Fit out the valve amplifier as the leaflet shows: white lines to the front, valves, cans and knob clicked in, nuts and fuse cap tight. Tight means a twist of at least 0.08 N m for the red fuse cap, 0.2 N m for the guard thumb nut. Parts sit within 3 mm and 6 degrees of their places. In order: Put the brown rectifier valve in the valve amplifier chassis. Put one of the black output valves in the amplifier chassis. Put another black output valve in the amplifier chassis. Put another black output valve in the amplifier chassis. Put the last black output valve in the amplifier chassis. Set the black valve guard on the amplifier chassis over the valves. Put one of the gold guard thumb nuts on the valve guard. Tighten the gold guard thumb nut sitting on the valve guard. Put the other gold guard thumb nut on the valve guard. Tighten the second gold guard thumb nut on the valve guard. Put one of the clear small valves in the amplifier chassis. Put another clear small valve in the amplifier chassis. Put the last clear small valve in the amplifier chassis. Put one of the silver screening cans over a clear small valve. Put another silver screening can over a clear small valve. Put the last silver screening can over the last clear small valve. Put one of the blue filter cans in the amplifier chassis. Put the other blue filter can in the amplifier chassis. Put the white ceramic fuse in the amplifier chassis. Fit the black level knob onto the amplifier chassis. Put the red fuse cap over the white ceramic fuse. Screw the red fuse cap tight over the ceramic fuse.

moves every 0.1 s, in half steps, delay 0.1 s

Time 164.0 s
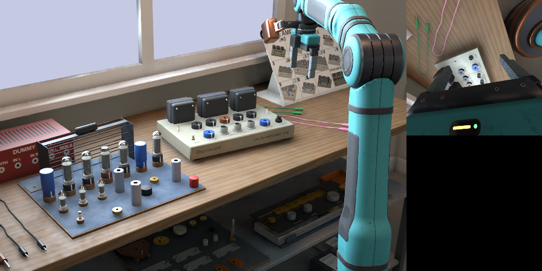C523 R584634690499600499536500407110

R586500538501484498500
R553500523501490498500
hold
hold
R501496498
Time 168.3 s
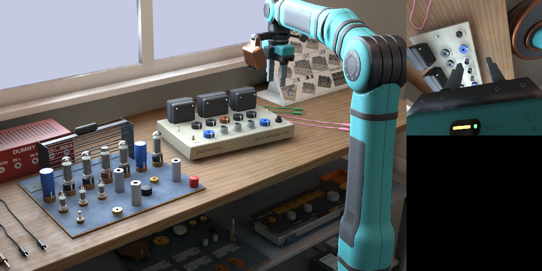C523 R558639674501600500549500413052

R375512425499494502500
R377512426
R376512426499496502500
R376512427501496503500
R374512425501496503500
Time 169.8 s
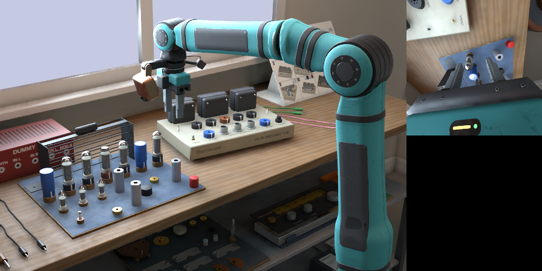C523 R477649626500600500558500418052

R375514427499496502500
R374514429499496502500
R376514429499496502500
R380516431499496502500
R388520433499496502500
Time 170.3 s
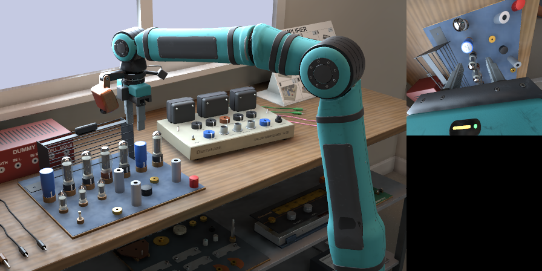C523 R450652611500600500560500420052

R412530448500496500500
R440538464
R469528481
R488514493
R497502498500500503500
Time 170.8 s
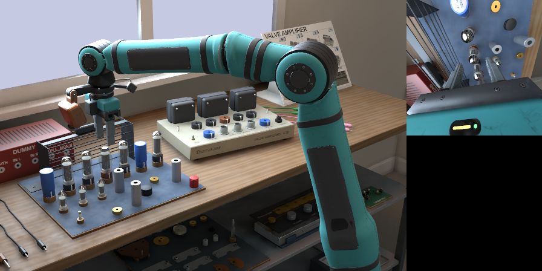C523 R432659601501600500562499421052

hold
hold
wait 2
R504496501
R505496504
hold
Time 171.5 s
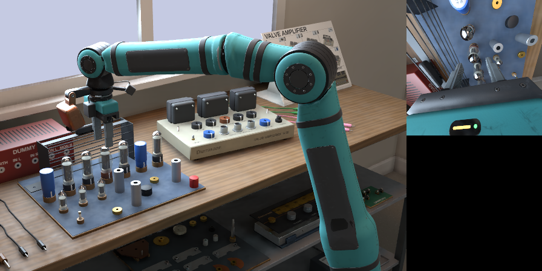C523 R432659601500600500562500421052

hold
R504498501
hold
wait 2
R504516501
R504536501500498500500
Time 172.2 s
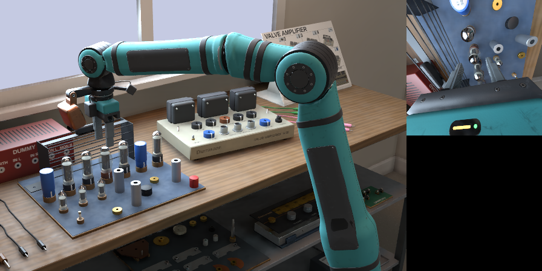C523 R432659601500600500562500421052

R503554502
R502560501
R503558500
R503552500
R503534500
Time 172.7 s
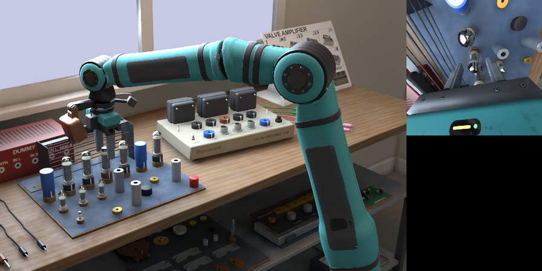C523 R432670601500600500563500422052

hold
hold
hold
R503496500499500502460
R503496500499500502460
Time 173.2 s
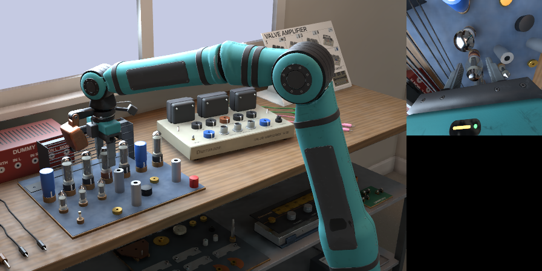C523 R432674601500600500563500422052

R503496500500500500460
R502498501500500500490
R502498501500500500490
R502498501500500500490
hold
hold
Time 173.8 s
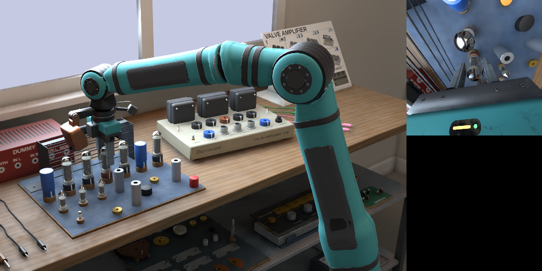C523 R432674601500600500563500422038

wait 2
R503472500
R503446500
R503408500
R503386500
R503370500
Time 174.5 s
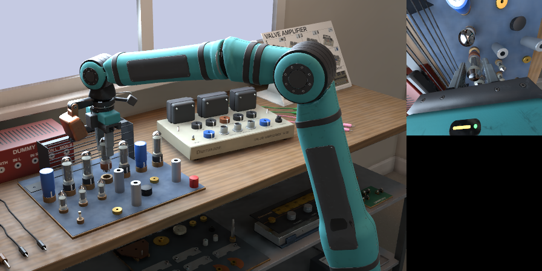C523 R432665601500600500563500422038

R506366502
R519378515500502500500
R535400533
R561428559500504500500
R580454579500504500500
